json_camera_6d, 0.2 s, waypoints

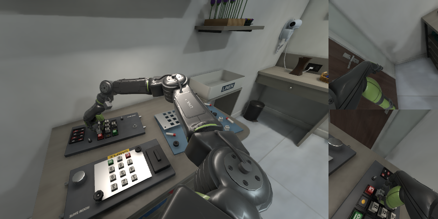R -329 96 599, 0 82 58, -92 22 -31, 5, tips 15 34 124, 16 62 125, 7 45 63, -10 43 56, -22 42 51. L -555 340 -50, 0 82 58, 81 34 -48, 96, tips 15 12 123, 21 -106 124, 4 -106 125, -13 -107 122, -28 -104 102. Base. Head -54 35. Camera 476, 0 -82 -58
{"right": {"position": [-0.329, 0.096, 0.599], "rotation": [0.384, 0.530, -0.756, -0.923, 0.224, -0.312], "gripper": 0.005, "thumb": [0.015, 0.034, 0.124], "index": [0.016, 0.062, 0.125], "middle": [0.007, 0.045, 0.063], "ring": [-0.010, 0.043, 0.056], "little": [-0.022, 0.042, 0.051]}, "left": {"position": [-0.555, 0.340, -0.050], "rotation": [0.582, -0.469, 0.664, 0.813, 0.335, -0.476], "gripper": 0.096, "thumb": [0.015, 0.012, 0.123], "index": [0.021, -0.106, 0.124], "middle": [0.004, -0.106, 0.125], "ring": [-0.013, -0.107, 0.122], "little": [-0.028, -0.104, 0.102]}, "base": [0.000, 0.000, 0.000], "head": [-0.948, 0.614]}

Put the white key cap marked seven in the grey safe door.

{"right": {"position": [-0.329, 0.098, 0.600], "rotation": [0.382, 0.532, -0.756, -0.924, 0.223, -0.311], "gripper": 0.000, "thumb": [0.017, 0.045, 0.121], "index": [0.017, 0.050, 0.122], "middle": [0.007, 0.045, 0.063], "ring": [-0.011, 0.042, 0.056], "little": [-0.021, 0.041, 0.051]}, "left": {"position": [-0.555, 0.340, -0.050], "rotation": [0.583, -0.469, 0.664, 0.813, 0.336, -0.476], "gripper": 0.096, "thumb": [0.015, 0.012, 0.123], "index": [0.021, -0.106, 0.124], "middle": [0.004, -0.106, 0.125], "ring": [-0.013, -0.107, 0.122], "little": [-0.028, -0.104, 0.102]}, "base": [0.000, 0.000, 0.000], "head": [-0.947, 0.614]}
